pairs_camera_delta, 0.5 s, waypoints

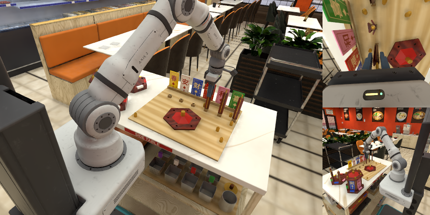R 251 -73 1004, -5 81 58, -53 47 -70, 22. Base. Camera 1528, 6 -81 -58

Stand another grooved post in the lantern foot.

position x=+1 y=-8 z=-5 grip=-16 | base forward=+0 left=+0 turn_left=+0.0
